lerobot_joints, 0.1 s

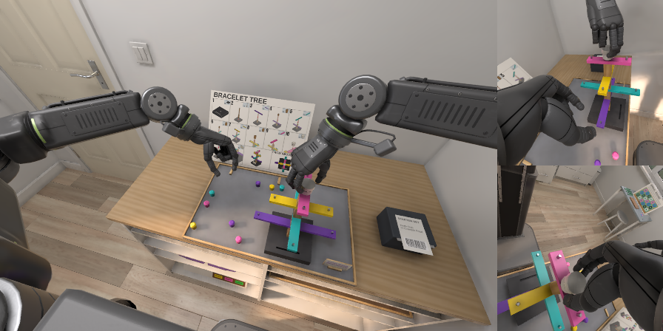R joints 106 31 -103 101 126 -68 -62, 434 -38 310, 10 -15 -98, -54 82 -18, 34, tips 13 16 105, 20 62 106, 5 63 105, -8 34 55, -18 33 50. L joints 89 67 -92 111 123 -53 -8, 435 161 299, -38 -32 -87, -64 77 0, 17, tips 13 -19 105, 13 -61 106, 5 -36 62, -8 -34 56, -18 -33 50. Torso joints 805. Base. Camera 131 21 674, 65 17 -74, 26 -97 0
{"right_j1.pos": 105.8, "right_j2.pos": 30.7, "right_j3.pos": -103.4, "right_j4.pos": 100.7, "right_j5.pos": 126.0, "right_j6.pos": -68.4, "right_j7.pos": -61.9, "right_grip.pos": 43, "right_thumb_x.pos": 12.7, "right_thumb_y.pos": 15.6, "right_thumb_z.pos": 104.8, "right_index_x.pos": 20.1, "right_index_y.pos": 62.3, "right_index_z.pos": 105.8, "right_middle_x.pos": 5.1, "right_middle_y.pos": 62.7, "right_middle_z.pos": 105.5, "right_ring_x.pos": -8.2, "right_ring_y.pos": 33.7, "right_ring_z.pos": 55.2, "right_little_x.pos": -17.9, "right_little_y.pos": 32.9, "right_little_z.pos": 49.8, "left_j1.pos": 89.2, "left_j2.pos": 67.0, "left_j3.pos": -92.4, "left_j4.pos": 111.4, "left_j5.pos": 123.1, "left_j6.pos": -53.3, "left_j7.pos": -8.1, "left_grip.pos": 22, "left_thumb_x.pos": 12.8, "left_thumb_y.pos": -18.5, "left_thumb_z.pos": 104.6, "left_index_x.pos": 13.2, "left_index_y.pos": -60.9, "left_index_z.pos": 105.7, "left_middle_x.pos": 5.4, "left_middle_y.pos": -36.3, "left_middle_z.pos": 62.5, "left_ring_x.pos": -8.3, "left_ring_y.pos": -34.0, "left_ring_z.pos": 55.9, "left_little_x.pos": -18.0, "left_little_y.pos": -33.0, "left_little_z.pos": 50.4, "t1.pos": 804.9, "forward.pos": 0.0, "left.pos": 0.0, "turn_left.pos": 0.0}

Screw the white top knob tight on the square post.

{"right_j1.pos": 107.3, "right_j2.pos": 24.3, "right_j3.pos": -106.1, "right_j4.pos": 94.1, "right_j5.pos": 132.4, "right_j6.pos": -78.9, "right_j7.pos": -89.4, "right_grip.pos": 32, "right_thumb_x.pos": 12.7, "right_thumb_y.pos": 20.5, "right_thumb_z.pos": 104.8, "right_index_x.pos": 20.1, "right_index_y.pos": 56.1, "right_index_z.pos": 105.8, "right_middle_x.pos": 5.1, "right_middle_y.pos": 57.9, "right_middle_z.pos": 105.5, "right_ring_x.pos": -8.2, "right_ring_y.pos": 33.7, "right_ring_z.pos": 55.3, "right_little_x.pos": -17.3, "right_little_y.pos": 32.4, "right_little_z.pos": 49.9, "left_j1.pos": 89.2, "left_j2.pos": 67.0, "left_j3.pos": -92.4, "left_j4.pos": 111.5, "left_j5.pos": 123.1, "left_j6.pos": -53.3, "left_j7.pos": -8.1, "left_grip.pos": 22, "left_thumb_x.pos": 12.9, "left_thumb_y.pos": -18.5, "left_thumb_z.pos": 104.6, "left_index_x.pos": 13.2, "left_index_y.pos": -61.1, "left_index_z.pos": 105.7, "left_middle_x.pos": 5.4, "left_middle_y.pos": -36.4, "left_middle_z.pos": 62.6, "left_ring_x.pos": -8.3, "left_ring_y.pos": -34.0, "left_ring_z.pos": 56.0, "left_little_x.pos": -17.9, "left_little_y.pos": -33.0, "left_little_z.pos": 50.5, "t1.pos": 804.8, "forward.pos": -0.1, "left.pos": -0.2, "turn_left.pos": 0.0}
